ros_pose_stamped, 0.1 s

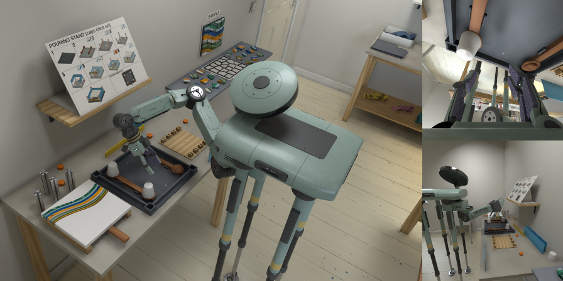R 510 148 956, -55 -14 -83, 39 -91 -11, 64. Base. Camera -247 1093 2085, 36 -70 -62, -84 -53 11
pose: {position: {x: 0.5100, y: 0.1482, z: 0.9560}, orientation: {x: 0.933, y: 0.208, z: -0.295, w: 0.009}}
gripper: {position: 0.0638}
base: {forward: 0.0000, left: 0.0000, turn_left: 0.000}

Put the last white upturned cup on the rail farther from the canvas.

pose: {position: {x: 0.5264, y: 0.1012, z: 0.9640}, orientation: {x: 0.931, y: 0.271, z: -0.246, w: -0.003}}
